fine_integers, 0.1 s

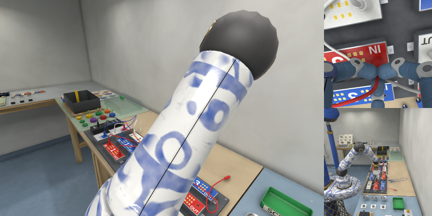R 388 180 56, 0 1 -100, 65 76 0, 3, tips 0 -9 131, 7 4 131, -9 5 131. Base. Camera 46 -135 538, 62 69 -37, 75 -66 1
38753,17998,5640,-10825,-29457,-99,288,0,-947,13109,720,385,13130,-936,515,13127,0,0,0

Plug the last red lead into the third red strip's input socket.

38884,18064,4331,-10814,-29397,-65,0,0,178,12595,-679,-362,12226,512,-332,12222,17,25,6
